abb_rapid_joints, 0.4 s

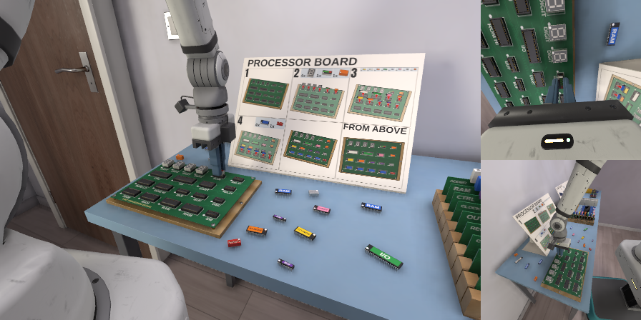R joints 6 34 120 0 25 -82, 506 -49 40, 0 0 -100, 97 -25 0, 9. Torso joints 485. Base. Camera -12 -221 324, 88 20 -44, 19 -98 -6
MoveAbsJ [6.2,34.5,120.5,-0.1,25.1,-81.5], vmax, fine, tool0;
g_MoveTo 8.7;
Set_torso [484.7];
Set_base [0.0,0.0,0.0];

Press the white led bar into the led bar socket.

MoveAbsJ [6.3,34.9,120.4,-0.1,24.7,-81.6], vmax, fine, tool0;
g_MoveTo 0.1;
